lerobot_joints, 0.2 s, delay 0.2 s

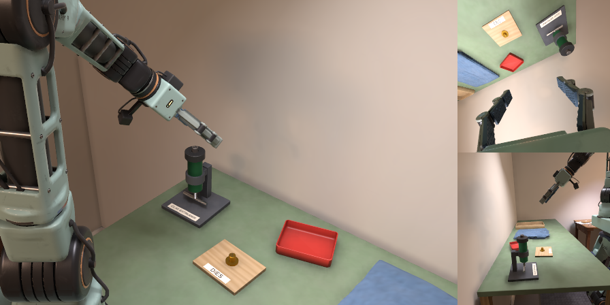R joints -42 -3 -9 127 -56 37 88, 491 125 1169, 66 -17 -73, 26 97 1, 111. Torso joints 407. Base. Camera -191 -488 1668, 68 52 -52, 63 -78 3
{"j1.pos": -41.7, "j2.pos": -2.7, "j3.pos": -9.5, "j4.pos": 127.0, "j5.pos": -56.1, "j6.pos": 37.3, "j7.pos": 88.0, "grip.pos": 81, "t1.pos": 406.8, "forward.pos": 0.0, "left.pos": 0.0, "turn_left.pos": 0.0}

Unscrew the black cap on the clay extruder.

{"j1.pos": -37.0, "j2.pos": 6.2, "j3.pos": -12.4, "j4.pos": 113.5, "j5.pos": -22.7, "j6.pos": 35.8, "j7.pos": 97.3, "grip.pos": 75, "t1.pos": 406.8, "forward.pos": -0.2, "left.pos": 0.0, "turn_left.pos": 0.0}
